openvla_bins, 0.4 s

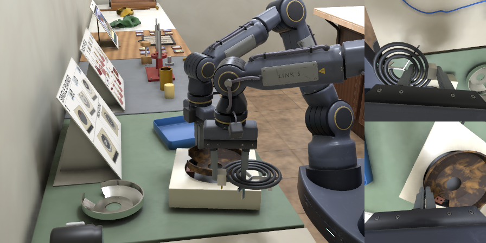R 51 62 1266, 2 92 39, 49 33 -80, 2. L 103 116 988, 2 92 39, -100 -1 7, 51. Base. Camera 653, -2 -92 -39

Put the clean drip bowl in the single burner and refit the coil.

110 92 160 126 93 113 1 128 128 128 128 128 128 95 128 128 128
